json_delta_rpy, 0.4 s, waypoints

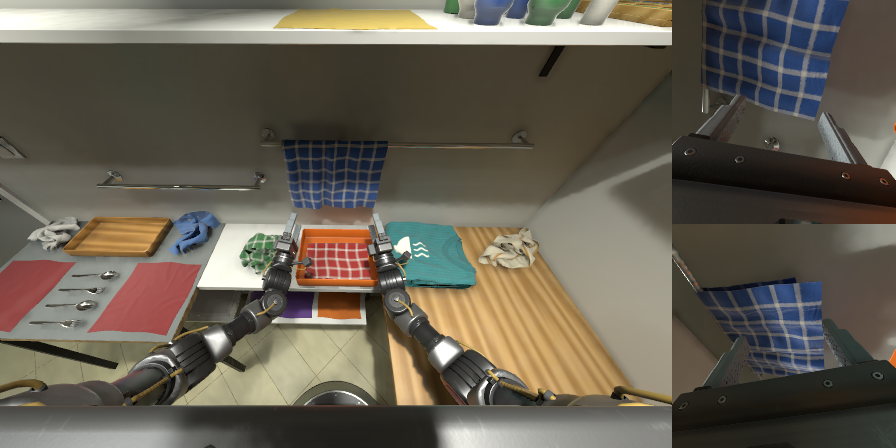R 642 -132 222, 93 20 31, 31 0 -95, 89. L 644 141 222, 93 -22 30, 31 0 -95, 89. Base. Head 0 49. Camera 119 0 808, 66 0 -75, 0 -100 0

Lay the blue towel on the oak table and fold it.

{"right": {"position": {"x": 7.6, "y": 0.0, "z": -4.5}, "rotation": {"roll": 0.0, "pitch": 0.6, "yaw": 0.0}}, "left": {"position": {"x": 7.5, "y": 0.1, "z": -4.3}, "rotation": {"roll": 0.0, "pitch": 0.6, "yaw": 0.0}}, "base": {"forward": 34.7, "left": 0.0, "turn_left": 0.0}}
